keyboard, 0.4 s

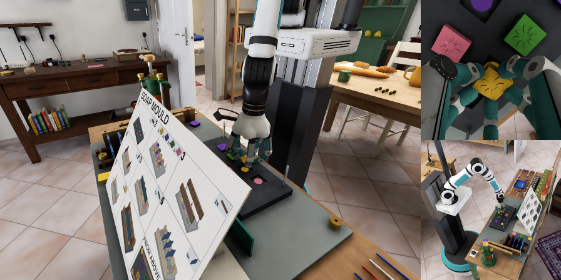R 106 370 507, -3 100 0, 97 2 23, 32, tips 0 -24 146, 24 -8 146, 14 19 146, -15 20 145, -23 -7 146. Base. Camera 441, 0 52 86, 100 0 0

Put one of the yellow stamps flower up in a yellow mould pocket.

> f17 x14 ring 0 1 1 little -1 -1 1
